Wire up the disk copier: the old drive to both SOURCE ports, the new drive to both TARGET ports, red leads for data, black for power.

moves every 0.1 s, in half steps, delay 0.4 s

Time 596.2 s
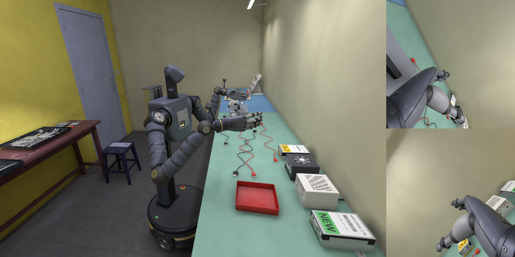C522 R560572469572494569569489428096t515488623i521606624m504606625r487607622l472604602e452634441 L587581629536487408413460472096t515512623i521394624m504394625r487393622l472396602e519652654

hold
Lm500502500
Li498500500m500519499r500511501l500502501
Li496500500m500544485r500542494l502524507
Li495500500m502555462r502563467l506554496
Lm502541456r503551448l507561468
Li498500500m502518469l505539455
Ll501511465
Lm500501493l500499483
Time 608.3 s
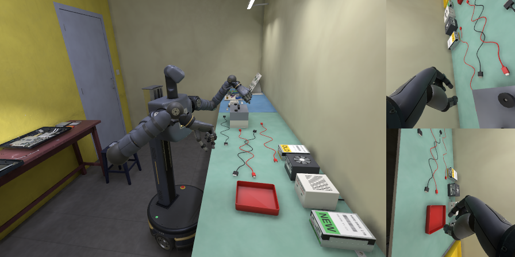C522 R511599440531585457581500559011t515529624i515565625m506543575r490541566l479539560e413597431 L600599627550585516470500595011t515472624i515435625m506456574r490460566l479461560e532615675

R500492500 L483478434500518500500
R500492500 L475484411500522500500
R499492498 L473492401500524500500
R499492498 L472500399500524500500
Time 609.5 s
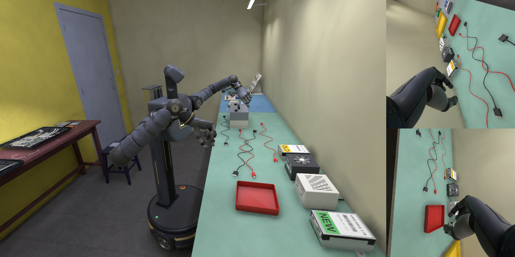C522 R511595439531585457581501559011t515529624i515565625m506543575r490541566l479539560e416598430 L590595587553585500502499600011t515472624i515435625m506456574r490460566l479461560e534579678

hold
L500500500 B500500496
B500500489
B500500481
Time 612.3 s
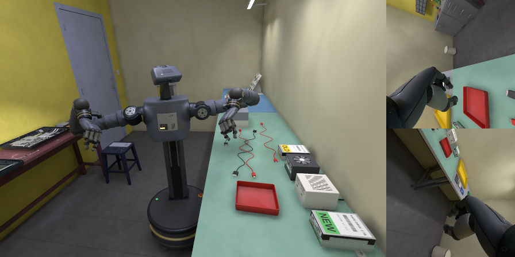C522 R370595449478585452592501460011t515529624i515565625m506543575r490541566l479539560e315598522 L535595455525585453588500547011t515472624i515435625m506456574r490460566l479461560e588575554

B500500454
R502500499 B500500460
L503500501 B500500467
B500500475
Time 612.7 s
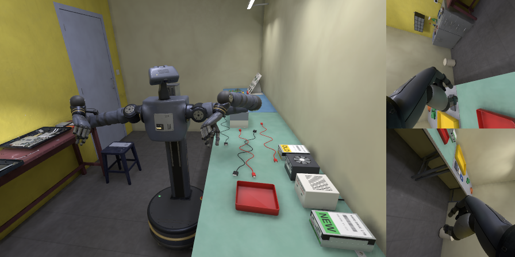C522 R348595468469585457581501442011t515529624i515565625m506543575r490541566l479539560e309598555 L510595439515585449596500527011t515472624i515435625m506456574r490460566l479461560e581575522

R502498499 B500500483
R504498498 L503500501500498500500 B500500490
B502500497
B510500500
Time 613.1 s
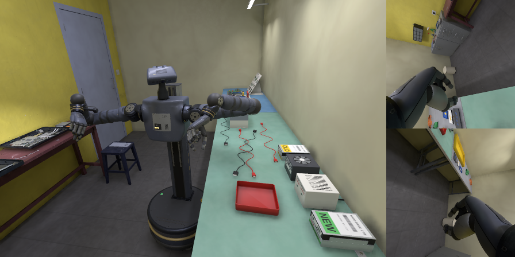C522 R339595478465585461576501434011t515529624i515565625m506543575r490541566l479539560e308598567 L498595434510585448598500518011t515472624i515435625m506456574r490460566l479461560e577575510

B522500501
B535500500
B546500500
B555500500
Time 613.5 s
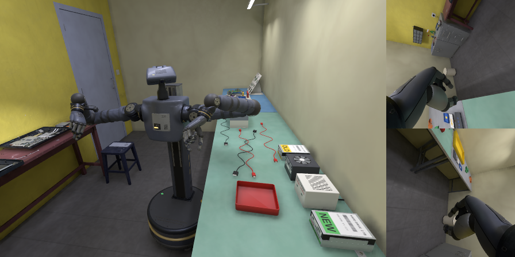C522 R337594479464585461574501433011t515529624i515565625m506543575r490541566l479539560e308598569 L495595432509584447599500516011t515472624i515435625m506456574r490460566l479461560e574576504

B560500500
B562500500
B562500500
B559500500
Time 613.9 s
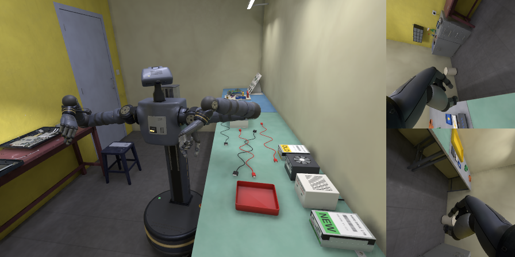C522 R332595464464585461574501433011t515529624i515565625m506543575r490541566l479539560e304598557 L490595417509585447599500516011t515472624i515435625m506456574r490460566l479461560e571576493

B553500500
B544500500
B533500500
B520500500
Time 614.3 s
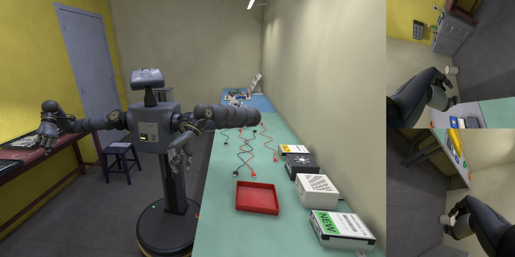C522 R324595438464585462574501433011t515529624i515565625m506543575r490541566l479539560e297598532 L482595391509585448599500516011t515472624i515435625m506456574r490460566l479461560e563576467

hold
B500500504
B499500511
B500500519
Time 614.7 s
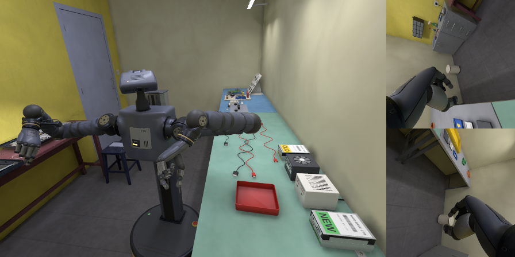C522 R319595421464585462574501433011t515529624i515565625m506543575r490541566l479539560e291598513 L477596373509585448599500516011t515472624i515435625m506456574r490460566l479461560e557576448

B500500525
R500502496 B500500532
L503498503 B500500539
L503498503 B500500545
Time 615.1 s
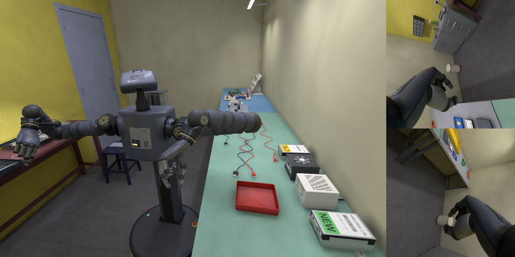C522 R321594419465585461575500434011t515529624i515565625m506543575r490541566l479539560e290598509 L480595375510585448598500518011t515472624i515435625m506456574r490460566l479461560e558576448

B500500551
R502500499500498500500 B500500556
R502500499 B500500561
L501500502 B500500566
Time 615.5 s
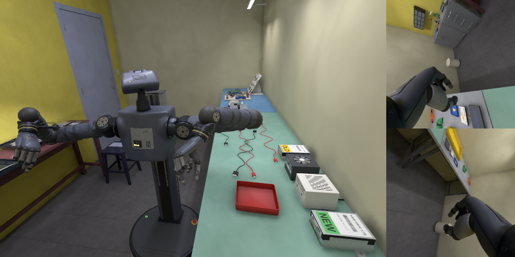C522 R331595407469585457582501442011t515529624i515565625m506543575r490541566l479539560e291598496 L494595380515585449596500528011t515472624i515435625m506456574r490460566l479461560e563576460

B500500571
B500500574
B500500577
B500500580
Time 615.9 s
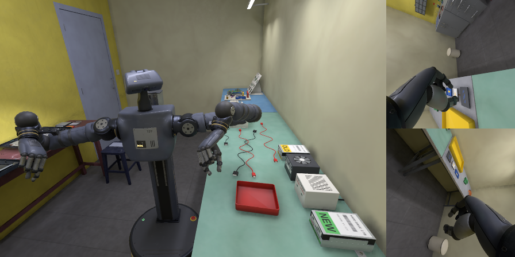C522 R353595389479585452592501460011t515529624i515565625m506543575r490541566l479539560e297599466 L518595395525585453588500547011t515472624i515435625m506456574r490460566l479461560e570576490

L501500502 B500500582
R503498501 B500500583
B500500584
R500500500 B500500585
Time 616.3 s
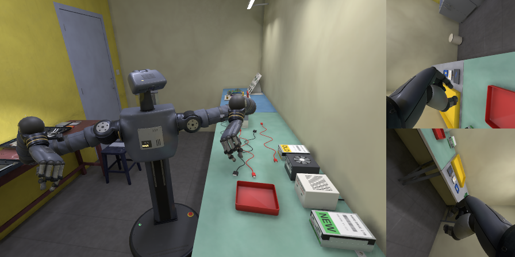C522 R378595376489585449598501480011t515529624i515565625m506543575r490541566l479539560e306599443 L539595415534585459577500564011t515472624i515435625m506456574r490460566l479461560e571576514

B500500584
B500500583
B500500581
B500500579
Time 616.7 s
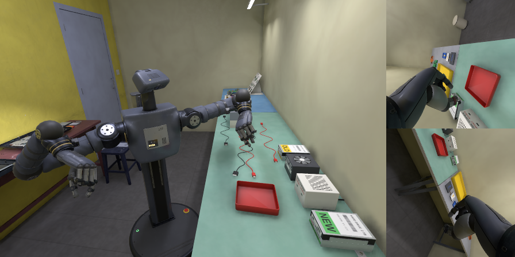C522 R413595367502585447600501505011t515529624i515565625m506543575r490541566l479539560e326599414 L558595445543585469559500581011t515472624i515435625m506456574r490460566l479461560e565577548

B500500576
B500500573
B500500569
B500500564
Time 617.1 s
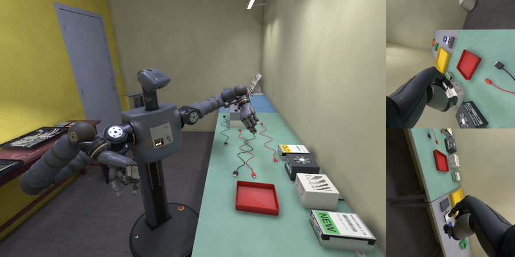C522 R448595367515585450596501529011t515529624i515565625m506543575r490541566l479539560e352599390 L570595478550585481537500593011t515472624i515435625m506456574r490460566l479461560e550577580

L499498498 B500500559
B500500554
R497500499 B500500548
B500500542
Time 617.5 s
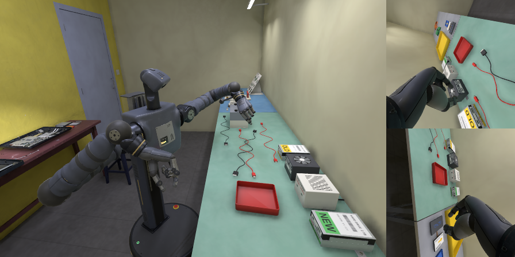C522 R478595374525585454587501549011t515529624i515565625m506543575r490541566l479539560e380599376 L573595509553585492516500599011t515472624i515435625m506456574r490460566l479461560e531577605

B500500535
B500500529
L499500498 B500500522
R499500498 B500500515
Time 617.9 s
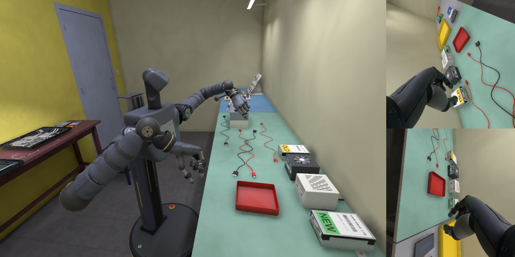C522 R499595383532585459578501562011t515529624i515565625m506543575r490541566l479539560e403599369 L571595531553585500500500600011t515472624i515435625m506456574r490460566l479461560e513576620

R497500497 L501500497 B500500508
hold
hold
hold
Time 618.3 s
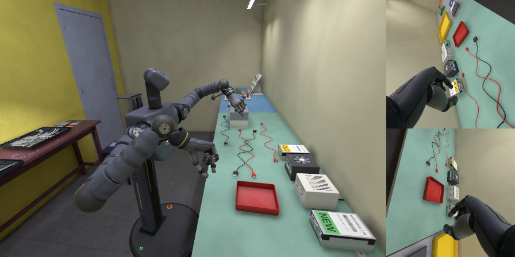C522 R509595389536585461573501569011t515529624i515565625m506543575r490541566l479539560e415598367 L568595542553585504492500600011t515472624i515435625m506456574r490460566l479461560e503576627

R501500502500502500500
hold
hold
hold
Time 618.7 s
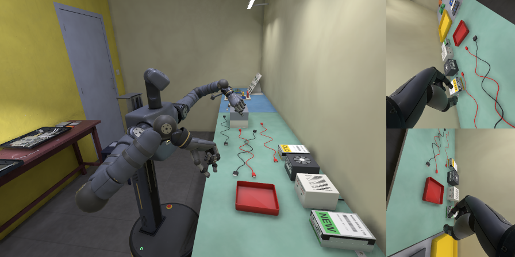C522 R509595389536585462572501569011t515529624i515565625m506543575r490541566l479539560e417598367 L568595543553585505491500600011t515472624i515435625m506456574r490460566l479461560e501576628

L512508517502494499500
L526518535503486497500
L539528555503480497500
L549534568504474494500
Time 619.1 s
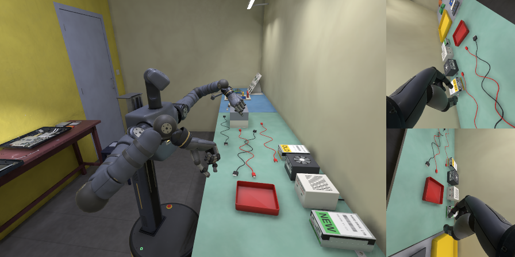C522 R509595389536585461573501569011t515529624i515565625m506543575r490541566l479539560e417598367 L568595543553585505491500600011t515472624i515435625m506456574r490460566l479461560e501576628

L553538573506472493500
L554538575506472493500
L556538576506470493500
L557538578508470492500
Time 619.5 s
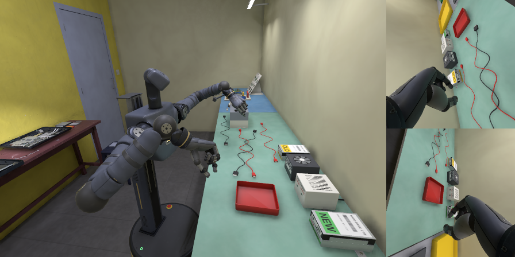C522 R509595389536585461573501569011t515529624i515565625m506543575r490541566l479539560e417598367 L575600552554583513480498598011t515472624i515435625m506456574r490460566l479461560e501583629

L555538579508470494500e494520501
L555538579508470494500
L557538578508470492500
L557540578506470493500
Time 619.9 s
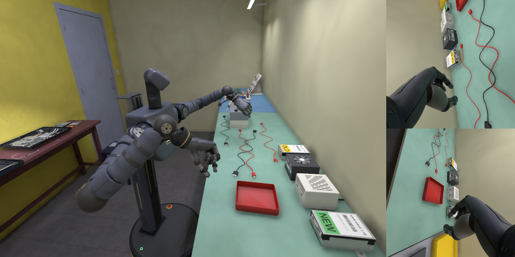C522 R509595389536585461573501569011t515529624i515565625m506543575r490541566l479539560e417598367 L588609571553580529457496590011t515472624i515435625m506456574r490460566l479461560e501600628

L557540578506470493500
L558538575506470493500
L559538577508470492500e512396502
L558536580508470492500e522366486
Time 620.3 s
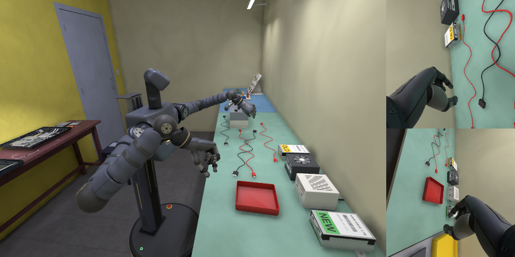C522 R509595389536585461573501569011t515529624i515565625m506543575r490541566l479539560e417598367 L600618589548576544437494578011t515472624i515435625m506456574r490460566l479461560e500601629

L556538576506472493500e541390469
L558536575505472491500
L560538574505472491500
L559538573506472493500
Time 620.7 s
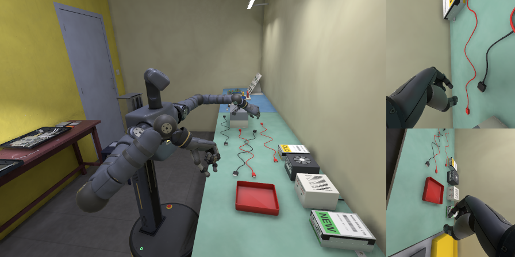C522 R509595389536585461573501569011t515529624i515565625m506543575r490541566l479539560e417598367 L611625605540572557423493563011t515472624i515435625m506456574r490460566l479461560e502589629

L555536568506472493500
L552532561506472493500
L545530555506474493500
L538526544506478493500
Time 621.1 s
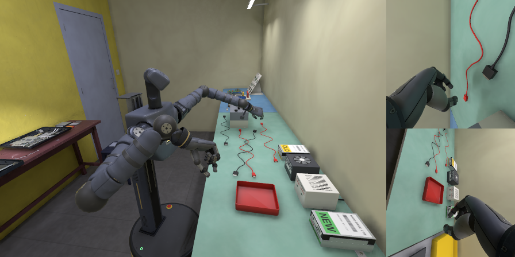C522 R509595389536585461573501569011t515529624i515565625m506543575r490541566l479539560e416598367 L624634624529567568410495543011t515472624i515435625m506456574r490460566l479461560e516570618

L528518529504484494500
L517514514501490497500e532510463
L510514509499492498500e541488439
L508502509501494497500e539478433
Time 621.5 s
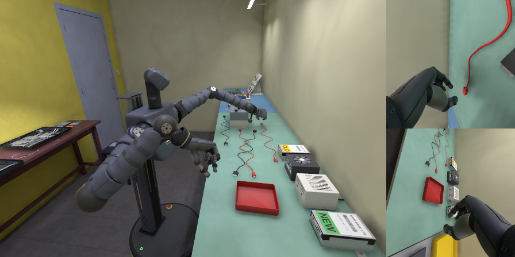C522 R509595389536585461573501569011t515529624i515565625m506543575r490541566l479539560e416598367 L632640636519563575403497526011t515472624i515435625m506456574r490460566l479461560e527572609

L507490506e520484461
Le507494486
hold
hold
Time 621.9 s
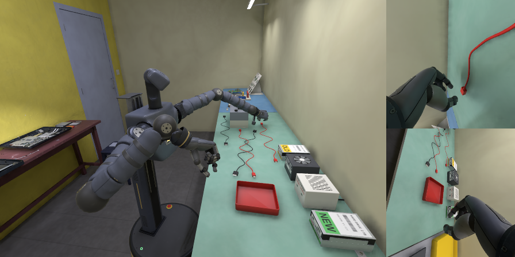C522 R509595389536585461573501569011t515529624i515565625m506543575r490541566l479539560e417598367 L636643640514562577402499518011t515472624i515435625m506456574r490460566l479461560e536574598

hold
hold
hold
hold
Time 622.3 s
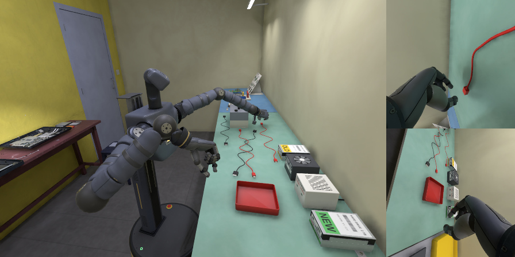C522 R509595389536585461573501569011t515529624i515565625m506543575r490541566l479539560e417598367 L636642640514562577402500517011t515472624i515435625m506456574r490460566l479461560e538572593

hold
L493478490
L484454478
L475428467
L468412461
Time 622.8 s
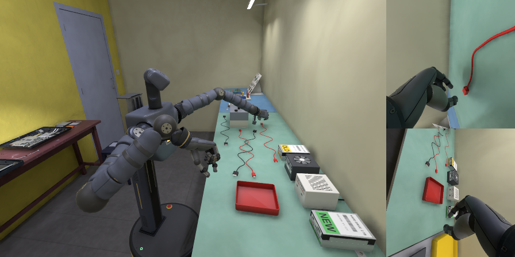C522 R509595389536585461573501569011t515529624i515565625m506543575r490541566l479539560e417598367 L636642640514562577402500517011t515472624i515435625m506456574r490460566l479461560e538572593

L460406456
L449410457502500499500e444416511
L435420460e435422515
L422432464e422444536
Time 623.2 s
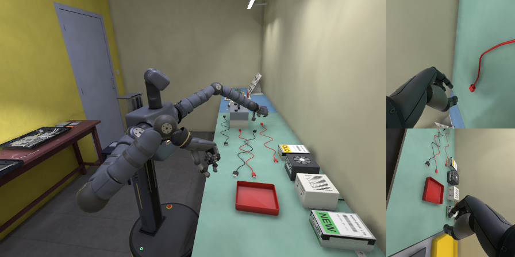C522 R509595389536585461573501569011t515529624i515565625m506543575r490541566l479539560e417598367 L632631635514562577402500518011t515472624i515435625m506456574r490460566l479461560e534563595

L408446467e414456543
L401458471
L399466473
L406470477e418480533
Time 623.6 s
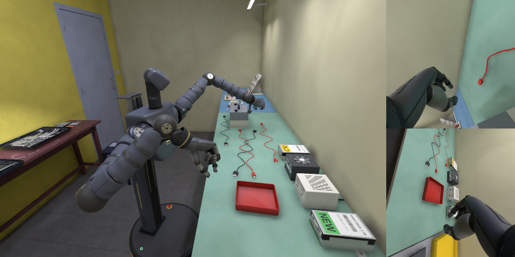C522 R509595389536585461573501569011t515529624i515565625m506543575r490541566l479539560e417598367 L618611625515561578402501518011t515472624i515435625m506456574r490460566l479461560e517543601

L427478481e436492529
L450486489
L474494496
hold
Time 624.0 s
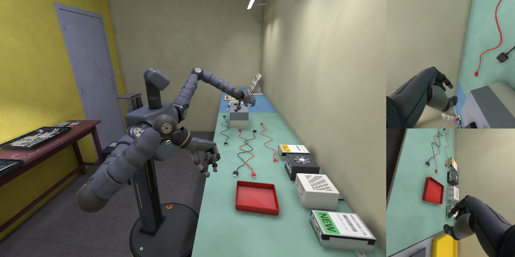C522 R509595389536585461573501569011t515529624i515565625m506543575r490541566l479539560e417598367 L597603619515561578402501518011t515472624i515435625m506456574r490460566l479461560e498536609

hold
hold
hold
L503498501
